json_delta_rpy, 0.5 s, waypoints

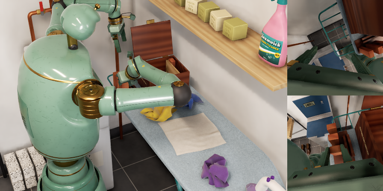R 336 76 971, -3 67 -74, 100 5 0, 34. L 418 310 1031, 14 -10 -98, -57 -82 0, 110. Base. Camera -237 -1411 2016, 33 74 -58, 91 -42 -1

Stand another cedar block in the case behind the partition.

{"right": {"position": {"x": 9.1, "y": 2.0, "z": 85.1}, "rotation": {"roll": -0.2, "pitch": 0.4, "yaw": -2.1}, "grip": 0.15}, "left": {"position": {"x": 0.1, "y": 0.0, "z": 0.0}}, "base": {"forward": 0.2, "left": -0.1, "turn_left": 0.0}}
